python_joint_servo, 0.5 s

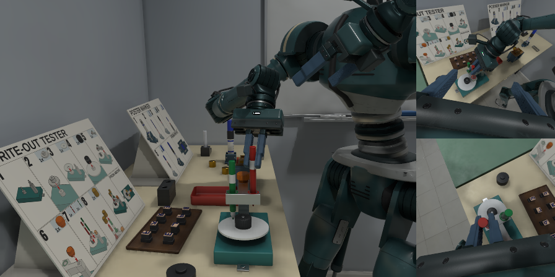R joints 54 24 -69 122 -139 84 40, 406 29 193, 41 40 -82, 69 -72 0, 13. L joints 33 54 -4 141 -79 81 -10, 321 133 370, 24 -76 -61, -97 -25 -6, 110. Torso joints 457. Base. Camera 804 661 402, -41 -89 -20, -90 43 -3
right.servo_j([0.946, 0.415, -1.199, 2.131, -2.429, 1.465, 0.706])
right.gripper.move(0.013)
left.servo_j([0.568, 0.950, -0.078, 2.467, -1.372, 1.411, -0.169])
left.gripper.move(0.110)
torso.move(0.457)
base.move(0.000, 0.000, 0.000)

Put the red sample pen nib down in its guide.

right.servo_j([0.890, 0.431, -1.241, 2.100, -2.497, 1.395, 0.691])
right.gripper.move(0.000)
left.servo_j([0.569, 0.950, -0.079, 2.467, -1.373, 1.411, -0.169])
